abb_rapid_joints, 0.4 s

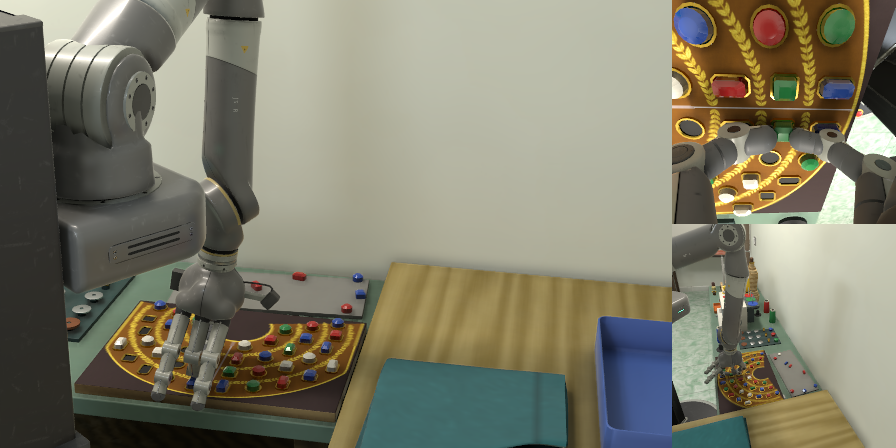R joints -27 61 -1 129 -52 -12 -133, 320 163 29, -13 9 -99, -81 -59 5, 11, tips 0 -19 158, 30 118 162, 0 15 160, -30 118 163. Torso joints 898. Base. Camera -590 -1088 892, 64 67 -37, 73 -68 2
MoveAbsJ [-26.6,61.1,-1.1,129.3,-51.8,-12.0,-132.8], vmax, fine, tool0;
g_MoveTo 10.5;
Set_thumb [0.0,-18.7,157.9];
Set_index [30.3,117.8,162.3];
Set_middle [0.0,15.1,159.9];
Set_ring [-30.3,117.8,162.7];
Set_torso [898.2];
Set_base [0.0,0.0,0.0];

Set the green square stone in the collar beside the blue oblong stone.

MoveAbsJ [-25.6,59.7,0.0,130.0,-53.2,-10.3,-132.6], vmax, fine, tool0;
g_MoveTo 14.1;
Set_thumb [0.0,-20.2,157.9];
Set_index [30.3,118.3,161.9];
Set_middle [0.0,17.1,160.0];
Set_ring [-30.3,118.0,161.9];
